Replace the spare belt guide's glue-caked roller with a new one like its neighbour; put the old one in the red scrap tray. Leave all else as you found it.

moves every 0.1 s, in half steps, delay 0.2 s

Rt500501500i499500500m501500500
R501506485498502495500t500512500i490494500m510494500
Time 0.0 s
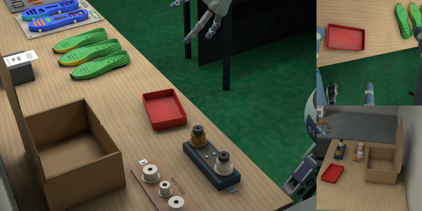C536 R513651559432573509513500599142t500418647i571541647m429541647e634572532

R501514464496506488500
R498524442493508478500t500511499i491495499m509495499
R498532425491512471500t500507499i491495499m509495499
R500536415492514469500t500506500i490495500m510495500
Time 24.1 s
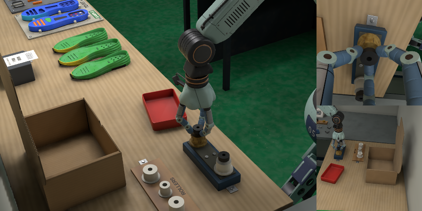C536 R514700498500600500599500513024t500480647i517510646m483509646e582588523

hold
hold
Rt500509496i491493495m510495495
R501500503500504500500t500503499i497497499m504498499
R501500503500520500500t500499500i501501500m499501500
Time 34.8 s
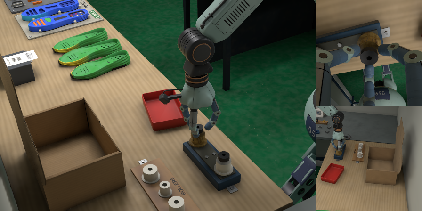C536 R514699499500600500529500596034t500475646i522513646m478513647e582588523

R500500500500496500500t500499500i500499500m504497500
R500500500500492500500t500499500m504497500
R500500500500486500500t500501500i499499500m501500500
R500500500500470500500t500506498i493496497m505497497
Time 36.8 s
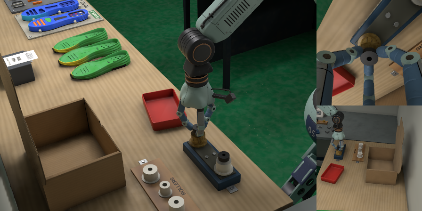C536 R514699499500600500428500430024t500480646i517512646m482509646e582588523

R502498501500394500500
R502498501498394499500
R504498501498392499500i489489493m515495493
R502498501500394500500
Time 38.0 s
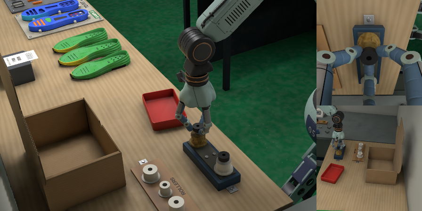C536 R514698498500600500600500510024t500479646i518510646m484509646e583588523

hold
R499496502i486491493m511494495
R499482502
R497468501
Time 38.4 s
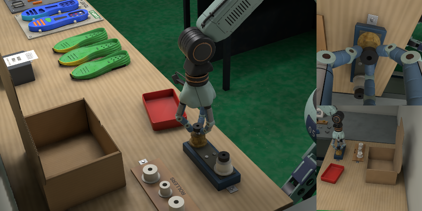C536 R514698498500600500599500514024t500479646i518510646m484510646e582588523

R482470502500504500500
R464486504501510498500
R449508505501522498500
R441526504500530500500
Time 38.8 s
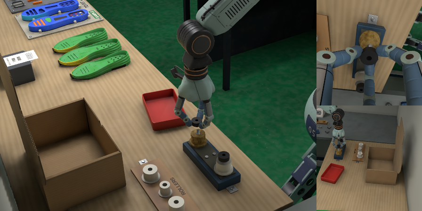C536 R513693499499600500599501513024t500479646i518510646m484510646e584587524

R439540503499534502500
R438548505499534502500
R447558506500526500500i486493493m511494494
R458566504500516500500
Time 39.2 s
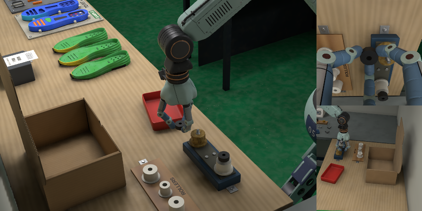C536 R499699500500600500599500489024t500479646i518510646m484510646e570597522

R474566501499508502500
R487558501
R496544500
R500530500
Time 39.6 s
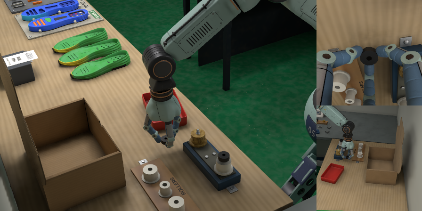C536 R491713500501600500598499478024t500479646i518511646m484509646e562607521

R502514501
hold
hold
Rt500508497i490494495m509495496
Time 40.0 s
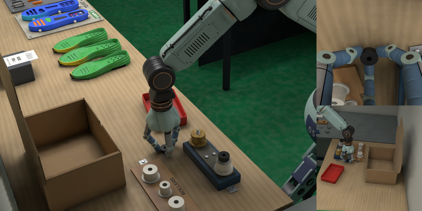C536 R490719500500600500598500478024t500480646i517511646m484509646e560608520

R500502500t500503499i497498499m503498499
Rt500499500i501500500m499501500
Rt500497500i503501500m497502500
Rt500495500i504502500m496502500
Rt500486500i512507500m487508500
Rt500484500i513507500m489507500
Rt500484500i513507500
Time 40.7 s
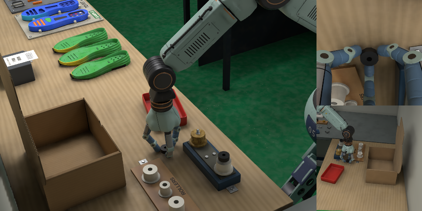C536 R490719501500600500598500478031t500476646i520512646m480511646e560608520

Rt500490500i509504500
Rt500500501i503501501
Rt500505500i494497499m505497499
Rt500511498i487493497m510494497
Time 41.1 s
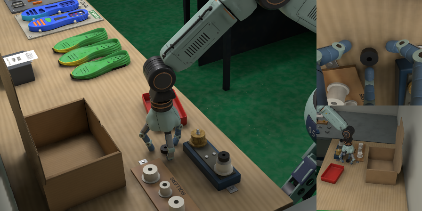C536 R490719501500600500598500478060t500459646i534519646m470518646e560608520

Rt500512497i484491495m514492496
R500500500t500511497i487492496
R500494500t500497502i507504503m491505503
R500474500t500493503
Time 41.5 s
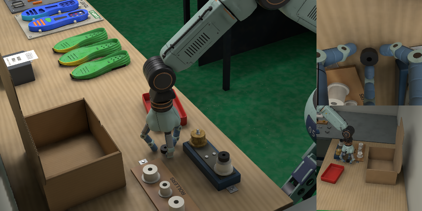C536 R490719501500600500598500478035t500470644i521512643m481512643e560608520

R502452501
R513432499
R529422498
R555426495500498500500
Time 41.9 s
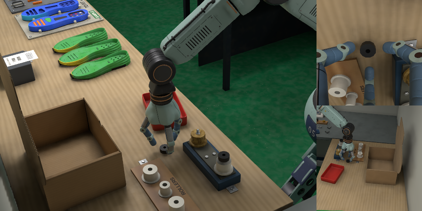C536 R492709500500600500598500478053t500465647i530517647m470517647e564603521

R577440492500496500500
R586458491501494498500
R582480492501494498500
R555514495
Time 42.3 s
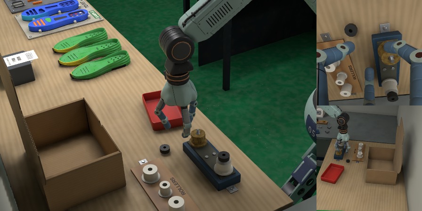C536 R504697499499600500598501480054t500465647i530517647m470518647e575593523

R524540498
R504548500
R500542500
R500524500
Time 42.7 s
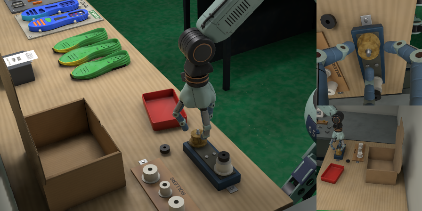C536 R514702499500600500598500482054t500465647i530517647m470518647e581589523

hold
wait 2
Rt500505500i495497500m504497500
hold
Rt500505500m504497500
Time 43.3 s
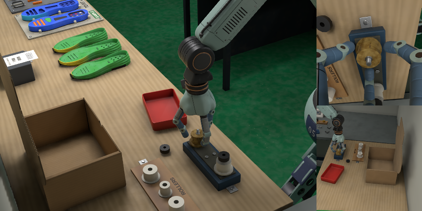C536 R514705498500600500598500482054t500465647i530517647m470518647e579590522

Rt500505500i495497500m504498500
Rt500505500i495497500m504498500
Rt500505500m504498500
Rt500505500i495497500m504498500
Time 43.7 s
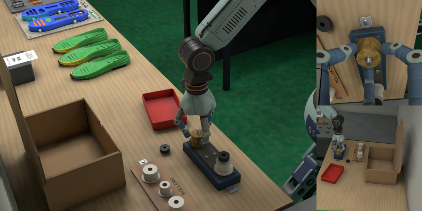C536 R514705498500600500598500482041t500472647i524514647m475514647e579590522

Rt500500499i499500500m504498500
Rt500502499i498499499m501499499
Rt500508497i491495496m508495497
Rt500514495i484491492m514492493
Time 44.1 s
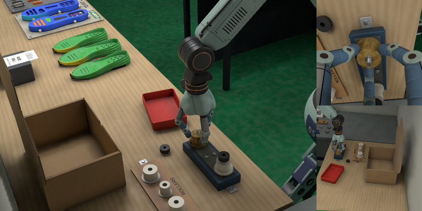C536 R514705499500600500598500482036t500474647i522513647m477513647e579590522

Ri485491493
R500488500t500512496i486492494
R500466500
R502450501
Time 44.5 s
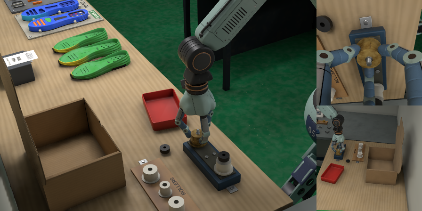C536 R514705499500600500598500482033t500475646i521512646m479512646e580590523

R502444501t500512495i485491493m513492494
R494450511t500514494i484490492m515491493
R482458532t500515494i482489491m517490492
R474474548500508500500t500516493i481488490m518489491
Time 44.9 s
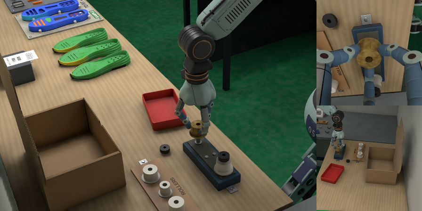C536 R514696499500600500598500482033t500476647i521512646m479512646e584587524

R468492557500520500500
R463508565501528498500t500513495i484490492m515490493
R457516576502530501500t500511496i486491494m512492495
R453520585502530501500
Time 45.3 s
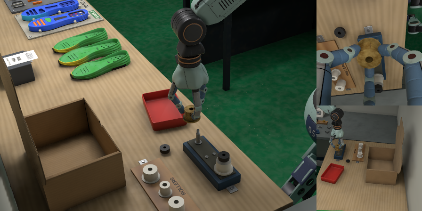C536 R509690508500600500597500475032t500476646i521512646m479513646e584586527

R452520589500530500500i485491493m513491494
R453520585500530500500
R459520576502532501500i487491493m513492494
R464524570502530501500t500513495i485490492m515491493
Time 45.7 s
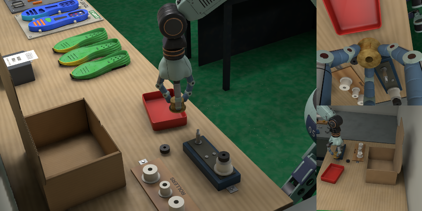C536 R498694529501600499587499451033t500476647i521512647m479512646e573592534

R466528562502520501500t500514494i483489491m516490492
R473530550501512503500t500511496i487492494m513492494
R482532532
R491526518500500500500
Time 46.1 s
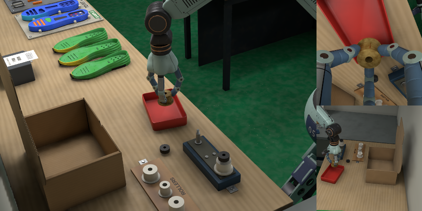C536 R490699542501600500577499436032t500476647i520512646m479512646e567597539

hold
hold
hold
R500500500
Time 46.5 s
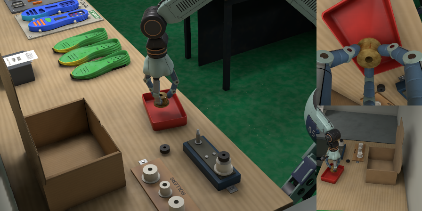C536 R488704547500600500576499435033t500475647i521512646m479512646e564600541

R498510499
R498526499
R500534500
R500536500
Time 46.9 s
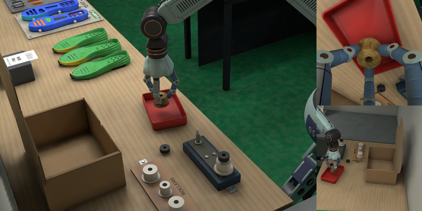C536 R488705547500600500576500435033t500475647i521512646m479512646e564600541

R500532500
R500524500
R502514501
hold
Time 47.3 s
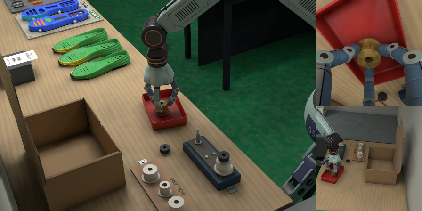C536 R488712547500600500576500435033t500475647i521512646m479512646e561603541

R500502500
Ri487491494
Rm512492494
Rt500506498i493495497m506496497
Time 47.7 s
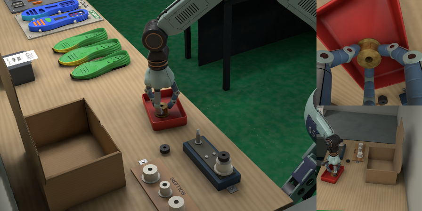C536 R488714547500600500576500435035t500475647i521513647m478513647e560604541

R500500500t500501500i499500500m500500501
Rt500498500i502501500m498501500
Rt500496500i503502500m497502500
Rt500490500i508504500m492504500
Ri508504500m492505500
Rt500494500i506503500m495503500
Rt500499500
hold
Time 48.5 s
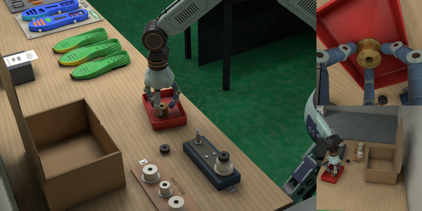C536 R488714547500600500576500435049t500467647i527516647m472516647e560604541

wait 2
R500498500
R500486500
R500466500
R500450494
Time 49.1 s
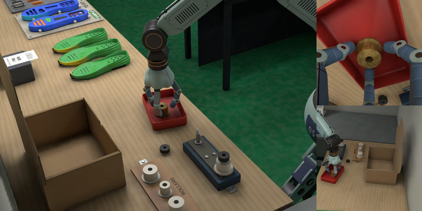C536 R488713547500600500576500435053t500465647i530517647m470517647e561603541

R498444482
R495450466500500506500
R497466452497498514500
R499478446496496522500
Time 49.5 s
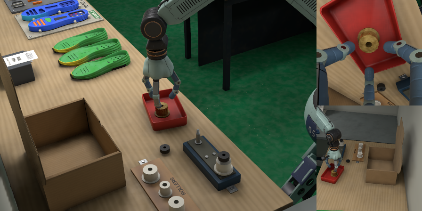C536 R487702543498600500576501435053t500465647i530517647m470517647e565599539

R499486446496494528500
R497490439494492532500
R496492430494492534500
R496492424494494534500
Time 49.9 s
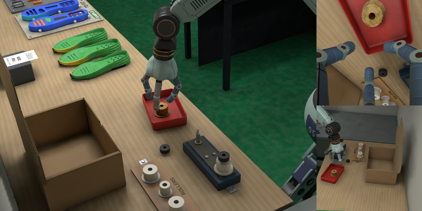C536 R486698530478598496577515438053t500465647i530517647m470517647e574592535

R495492421494494532500
R494496419496492522500
R492498418499492508500
R490500417503492492500
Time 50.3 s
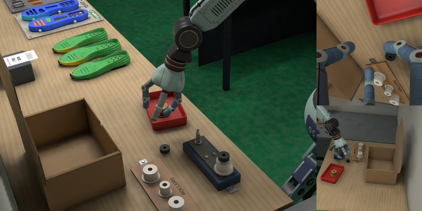C536 R484696513458590491575530441053t500465647i530517647m470517647e580588530

R488500417506492477500
R488502419507494469500
R486504422508494467500
R488506429508492467500
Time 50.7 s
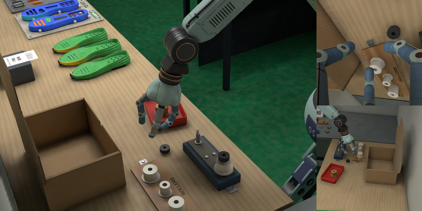C536 R482697494471595493582521447053t500466647i530517647m470517647e573595522

R491508439507492469500
R492510446508494473500
R493514449506496479500
R494522453502498488500
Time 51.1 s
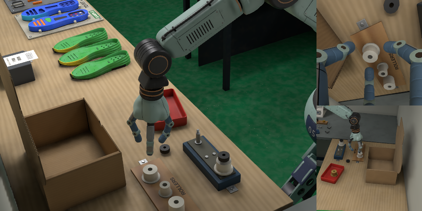C536 R481698480494600499588504452053t500466647i530517647m470517647e561610513

R495526466
R499522480
R500510494500500500500
hold
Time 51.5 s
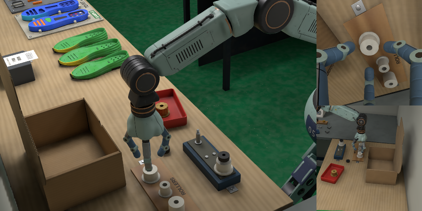C536 R480703473500600500588500453053t500466647i530517647m470517647e557619508

hold
R502522501
R503542503
R501544503
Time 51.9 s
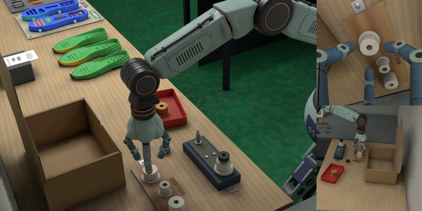C536 R481705473500600500588500453053t500466647i530517647m470517647e557620508

R500534500
R500520500
R500506500
hold
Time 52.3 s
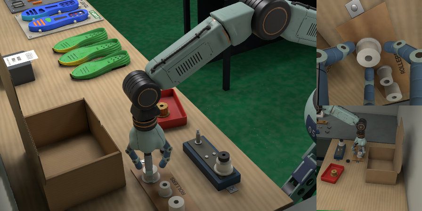C536 R481713473500600500588500453053t500466647i530517647m470517647e556622508

hold
Rt500506500i495497500m504497500
hold
Rt500506500m504498500
Rt500506500i495497500m504498500
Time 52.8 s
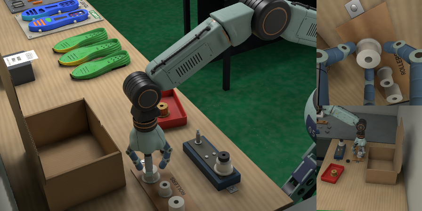C536 R481713473500600500588500453049t500468647i528516647m472516647e556622508

Rt500506500i495497500m504498500
Rt500506500i495497500m504498500
Ri495497500m504497500
Rt500504498i496498498m504498498
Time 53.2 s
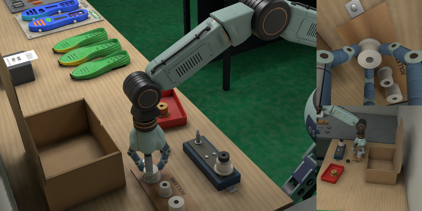C536 R481713473500600500588500453036t500476647i523513647m476514647e556622508

Rt500508496i491495495m509494496
Rt500512495i486492493m514492494
R500496500i486492493m514491494
R504476501
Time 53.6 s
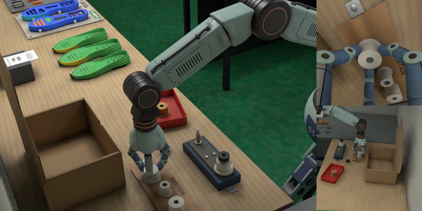C536 R481713473500600500588500453034t500477646i521512646m476514646e556622508

R510456508500498500500
R531446524500496500500
R551444540500492500500m515492494
R565448550500488500500
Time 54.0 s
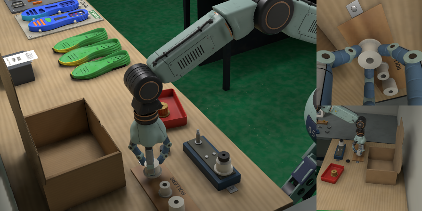C536 R484705475500600500589500454033t500478647i521512646m476513646e559615510

R572454554501484498500
R571460556501482498500
R571462556501482498500
R570468554501484498500
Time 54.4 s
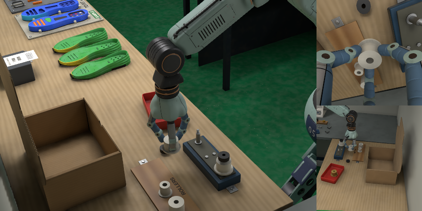C536 R499695487499600500593501464033t500478647i521512646m477514646e573597518

R565478550501486498500i486494495
R546498536501492498500
R528512521
R512512509
